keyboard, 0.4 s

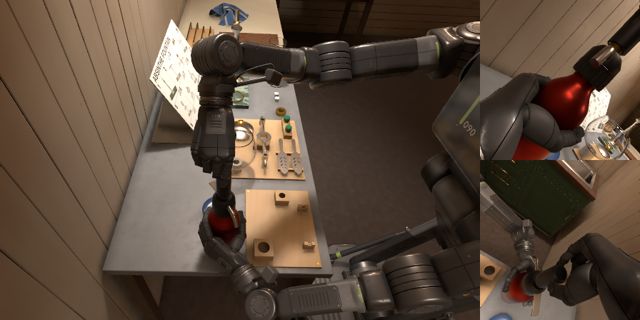R -13 460 381, 0 100 -1, 1 -1 -100, 14, tips 15 26 124, 15 66 125, 7 45 63, -10 42 56, -22 42 51. L -12 648 403, 4 1 100, 97 22 -4, 53, tips 31 -11 122, 22 -85 124, 4 -75 128, -12 -78 122, -27 -89 109. Base. Camera 762, 3 74 67, 100 -4 0

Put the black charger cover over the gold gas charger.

R> f3 e13 x14 L> x15
